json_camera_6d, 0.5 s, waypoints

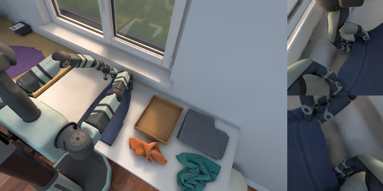R -123 -73 1310, -10 71 70, 11 -69 72, 39, tips 13 14 105, 17 66 105, 3 66 105, -11 65 103. L -229 -131 1292, -10 58 81, -84 38 -38, 0, tips 16 -45 101, 18 -50 107, 3 -39 103, -11 -39 102. Base. Camera 1028, 7 -60 -80
{"right": {"position": [-0.123, -0.073, 1.310], "rotation": [-0.989, -0.145, 0.009, 0.107, -0.688, 0.718], "gripper": 0.039, "thumb": [0.013, 0.014, 0.105], "index": [0.017, 0.066, 0.105], "middle": [0.003, 0.066, 0.105], "ring": [-0.011, 0.065, 0.103]}, "left": {"position": [-0.229, -0.131, 1.292], "rotation": [0.529, 0.722, -0.447, -0.843, 0.383, -0.379], "gripper": 0.000, "thumb": [0.016, -0.045, 0.101], "index": [0.018, -0.050, 0.107], "middle": [0.003, -0.039, 0.103], "ring": [-0.011, -0.039, 0.102]}, "base": [0.000, 0.000, 0.000]}

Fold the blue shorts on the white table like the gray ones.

{"right": {"position": [-0.125, -0.057, 1.309], "rotation": [-0.989, -0.146, 0.003, 0.098, -0.650, 0.754], "gripper": 0.000, "thumb": [0.014, 0.040, 0.099], "index": [0.017, 0.047, 0.102], "middle": [0.003, 0.054, 0.103], "ring": [-0.011, 0.054, 0.102]}, "left": {"position": [-0.228, -0.131, 1.293], "rotation": [0.529, 0.722, -0.446, -0.842, 0.383, -0.380], "gripper": 0.000, "thumb": [0.020, -0.074, 0.078], "index": [0.015, -0.019, 0.091], "middle": [0.004, -0.033, 0.099], "ring": [-0.011, -0.039, 0.102]}, "base": [0.000, 0.000, 0.000]}
